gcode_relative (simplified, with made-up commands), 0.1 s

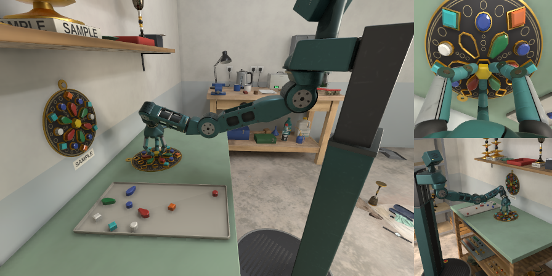R 611 284 35, 0 0 -100, -78 63 0, 25, tips 0 -20 152, 18 11 152, -19 11 152. Base. Camera -153 714 478, 63 -66 -40, -72 -69 0

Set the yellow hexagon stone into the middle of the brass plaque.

G91 G1 X0.3 Y0.0 Z-3.5 A0.0 B0.0 C0.0 S10.9
M100 (index) -0.2 -0.9 -0.8
